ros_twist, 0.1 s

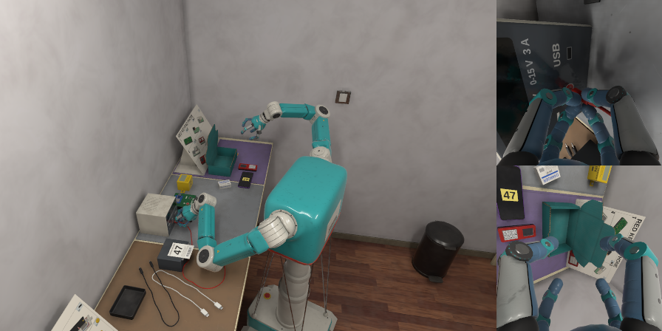R 483 -314 330, 66 12 -74, 73 -33 60, 69, tips 0 -42 123, 41 0 123, 0 41 123, -41 0 123. L 578 214 53, 66 27 -70, -18 -84 -50, 5, tips 0 13 121, 6 0 118, 0 -5 117, -13 0 121. Base. Camera -324 1164 1319, 38 -71 -59, -87 -49 2

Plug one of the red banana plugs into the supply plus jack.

right_twist: {linear: {x: 0.000, y: 0.000, z: 0.000}, angular: {x: 0.00, y: 0.00, z: 0.00}}
right_gripper: {position: 0.070}
right_thumb: {thumb_x: 0.000, thumb_y: 0.000, thumb_z: 0.000}
right_index: {index_x: 0.000, index_y: 0.000, index_z: 0.000}
right_middle: {middle_x: 0.000, middle_y: 0.000, middle_z: 0.000}
right_ring: {ring_x: 0.000, ring_y: 0.000, ring_z: 0.000}
left_twist: {linear: {x: 0.009, y: 0.001, z: 0.000}, angular: {x: 0.00, y: 0.00, z: 0.00}}
left_gripper: {position: 0.000}
left_thumb: {thumb_x: 0.000, thumb_y: 0.020, thumb_z: 0.020}
left_index: {index_x: 0.020, index_y: 0.000, index_z: 0.020}
left_middle: {middle_x: 0.000, middle_y: -0.030, middle_z: 0.020}
left_ring: {ring_x: -0.030, ring_y: 0.000, ring_z: 0.020}
cmd_vel: {linear: {x: 0.000, y: 0.000}, angular: {z: 0.00}}
